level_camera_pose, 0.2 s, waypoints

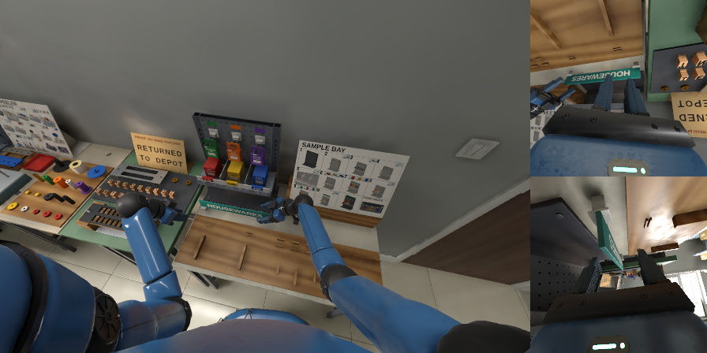R -13 832 447, -73 67 16, -21 0 -98, 66. L -325 708 373, 25 91 33, -80 0 60, 24. Base. Camera 925, 0 78 62, 100 0 0
R497708362427567516479500402066 L419677343525591533420500560024 B500500500

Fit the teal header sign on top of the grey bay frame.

R493714365427567516478499402030
